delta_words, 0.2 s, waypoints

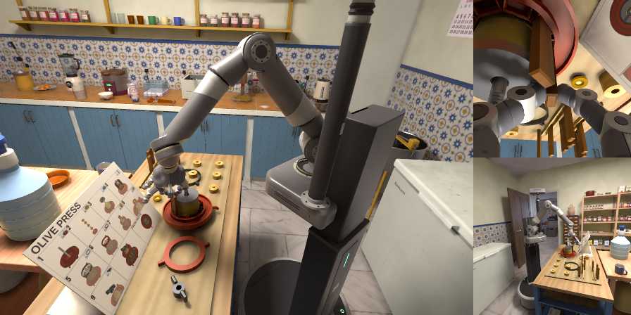R -246 603 772, -15 91 38, -98 -7 -21, 7, tips 0 -17 175, 30 95 177, 0 13 178, -30 102 174. Base. Camera 758, 1 49 87, 100 -3 0

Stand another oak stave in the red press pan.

R up 2 open 3t500498500i500500500m500502500r500503499 B500500500
